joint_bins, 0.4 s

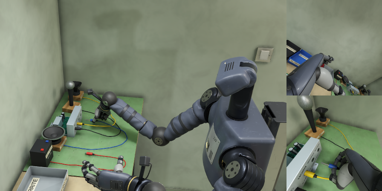R joints 37 11 19 82 159 94 -98, 622 -475 32, 46 16 -87, -16 -95 -26, 2, tips 18 34 106, 19 58 108, 7 45 63, -10 43 56, -22 42 51. L joints 36 13 18 126 57 -90 70, 525 190 352, 27 -95 -18, -96 -28 0, 96, tips 15 12 123, 21 -106 124, 4 -106 125, -13 -107 122, -28 -104 102. Torso joints 679. Base. Camera 461 1052 1128, -5 -85 -52, -100 3 5

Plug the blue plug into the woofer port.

134 129 127 117 127 123 130 0 128 128 128 128 128 128 128 128 128 128 128 128 128 128 128 128 128 128 128 128 128 128 255 128 128 128 128 128 128 128 128 128 128 128 128 128 128 128 128 128 128 128
